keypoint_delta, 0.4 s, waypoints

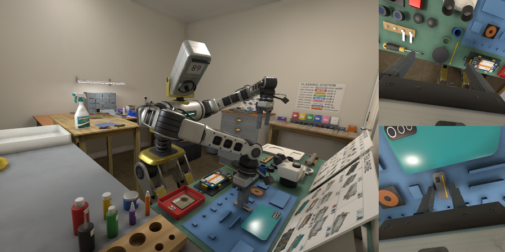R 222 408 578, 0 100 0, -68 0 -73, 33. L 391 172 897, 0 100 0, -65 0 -76, 110. Base. Camera 430, 1 22 98, 100 -6 0

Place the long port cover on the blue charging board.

R500504500495500494505500506 L500500500 B500500500
